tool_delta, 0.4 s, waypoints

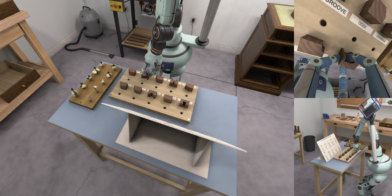R 4 574 624, -26 97 1, -89 -24 39, 17, tips 0 -16 146, 15 9 146, -14 8 145. Base. Camera 612, -1 79 61, 100 1 0

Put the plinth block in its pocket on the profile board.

R501498502500494499485t500502499i492497496m505498498 B500500500
